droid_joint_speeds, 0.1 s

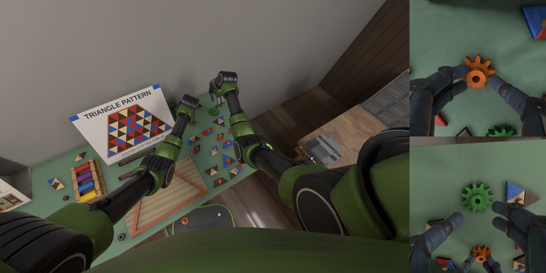R joints -1 33 67 16 -63 156, 725 -181 94, 0 0 -100, -92 -39 0, 36, tips 0 -27 145, 12 26 146, -12 26 146. L joints -25 31 59 -17 -54 -153, 670 -28 34, 0 0 -100, 100 -7 0, 26, tips 0 23 146, 12 -20 147, -12 -20 147. Torso joints 650. Base. Camera 100 -12 838, 48 -8 -88, -16 -99 0

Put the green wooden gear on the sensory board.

[0.00, 0.00, -0.01, 0.00, 0.00, 0.00, 0.71, 0.000, 0.000, 0.000, 0.000, 0.000, 0.000, 0.000, 0.000, 0.000, 0.00, 0.01, -0.03, -0.01, 0.02, 0.01, 0.85, 0.000, 0.000, 0.000, 0.000, 0.015, 0.001, 0.000, 0.000, 0.000, 0.000, 0.000, 0.000, 0.00]
